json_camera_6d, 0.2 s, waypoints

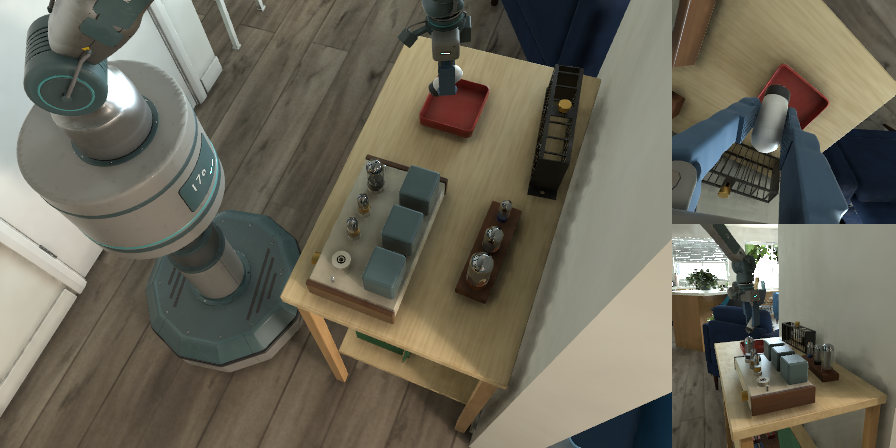R 221 -298 1137, 19 45 87, 7 -89 44, 30. Camera 1038, -11 -44 -89
{"arm": {"position": [0.221, -0.298, 1.137], "rotation": [-0.979, 0.026, 0.202, 0.068, -0.894, 0.443], "gripper": 0.030}}

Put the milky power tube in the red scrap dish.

{"arm": {"position": [0.243, -0.311, 1.177], "rotation": [-0.986, -0.028, 0.167, 0.099, -0.893, 0.439], "gripper": 0.000}}
